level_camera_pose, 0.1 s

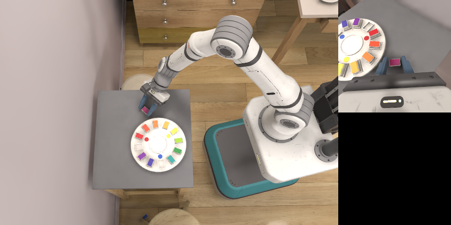R -103 1251 446, -45 75 -49, -74 0 67, 38. Base. Camera 2072, 0 95 33, 100 0 0
R474813361455575451426500567038 B500500500

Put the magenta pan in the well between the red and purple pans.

R474813361456575450426500567027
